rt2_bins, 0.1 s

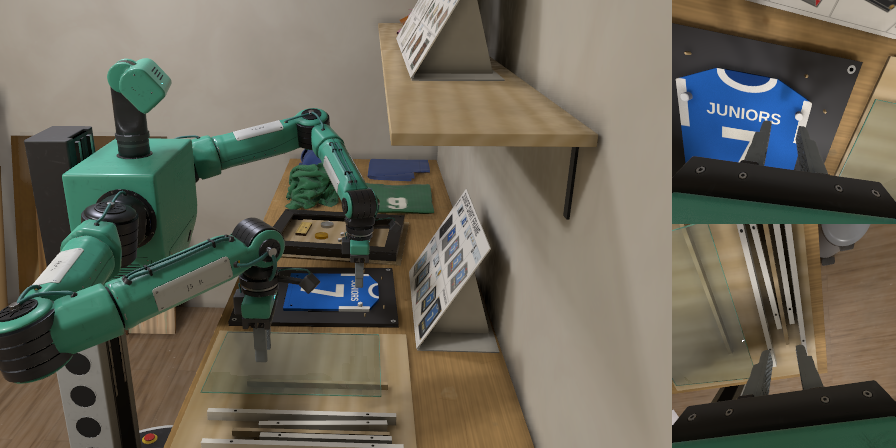R 406 -443 201, 0 1 -100, -1 -100 -1, 30. L 575 82 85, 0 0 -100, 1 -100 0, 32. Base. Camera 581 -1443 831, -4 93 -36, 100 4 -1

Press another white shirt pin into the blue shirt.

0 128 128 128 128 128 128 184 126 145 129 128 128 126 180 128 128 128
